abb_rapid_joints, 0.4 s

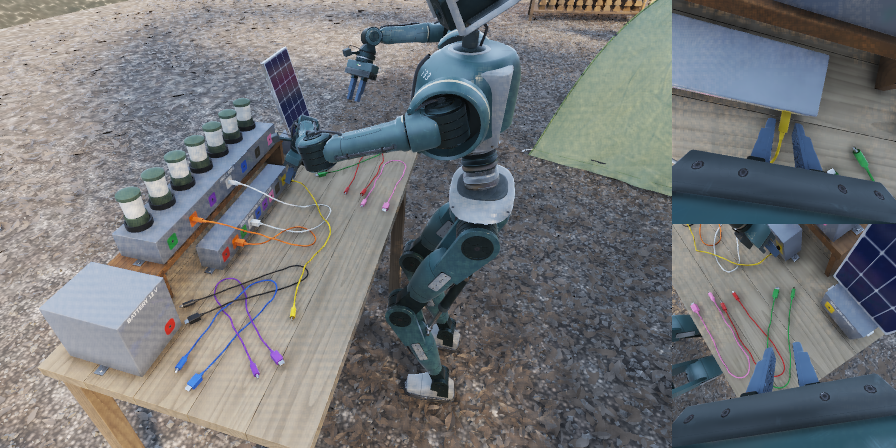R joints 91 83 -88 115 108 -69 -36, 413 -300 225, 19 44 -88, 91 -41 0, 26. L joints 74 10 -95 74 55 -71 72, 558 -2 49, 38 0 -93, -1 -100 0, 25. Torso joints 419. Base. Camera -7 1156 813, 27 -75 -61, -95 -30 -5
T_ROB_R: MoveAbsJ [91.1,82.7,-88.4,115.1,107.6,-68.8,-36.2], vmax, fine, tool0;
T_ROB_R: g_MoveTo 25.6;
T_ROB_L: MoveAbsJ [73.5,9.6,-94.6,74.4,54.6,-70.8,72.1], vmax, fine, tool0;
T_ROB_L: g_MoveTo 24.5;
Set_torso [418.9];
Set_base [0.0,0.0,0.0];

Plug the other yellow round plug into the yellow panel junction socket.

T_ROB_R: MoveAbsJ [94.8,72.1,-94.1,122.9,102.6,-64.4,-24.8], vmax, fine, tool0;
T_ROB_R: g_MoveTo 28.6;
T_ROB_L: MoveAbsJ [79.8,17.0,-93.3,89.5,58.4,-76.6,72.8], vmax, fine, tool0;
Set_base [0.1,0.0,0.0];
